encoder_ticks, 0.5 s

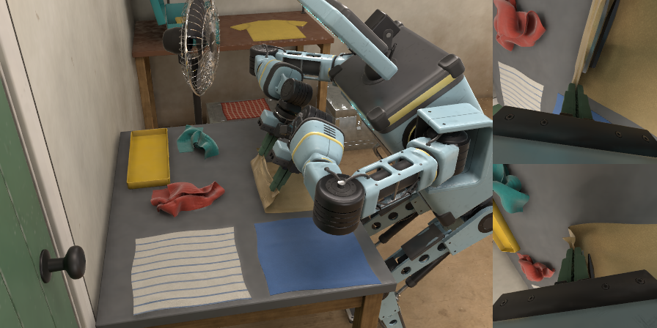R joints 128 33 -87 135 -114 97 10, 446 -103 823, 46 0 -89, -89 0 -46, 2. L joints 124 30 -84 133 64 -101 9, 452 88 824, 47 1 -88, -88 0 -47, 2. Torso joints 252. Base. Camera 692 1115 1554, -13 -84 -53, -99 17 -2
3504,2427,1053,3587,756,3149,2160,2,3459,2386,1094,3559,2778,898,2154,2,252,0,0,2048

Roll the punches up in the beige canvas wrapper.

3500,2418,1036,3627,752,3162,2208,3,3473,2377,1057,3597,2778,901,2211,3,254,0,0,2048
